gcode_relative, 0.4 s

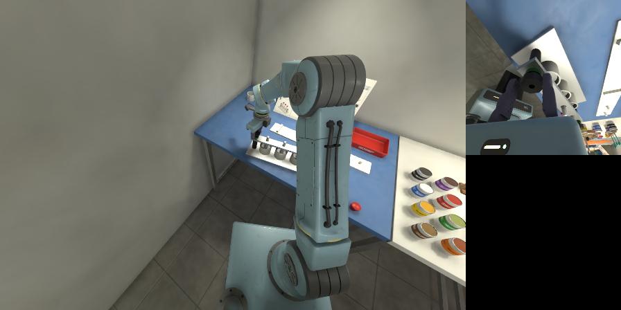R 567 142 120, -1 -2 -100, 81 -58 1, 41. Camera 14 194 637, 61 8 -79, 13 -99 0

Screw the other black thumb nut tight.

G91 G1 X4.8 Y12.9 Z0.7 A0.0 B0.1 C43.9 S40.7
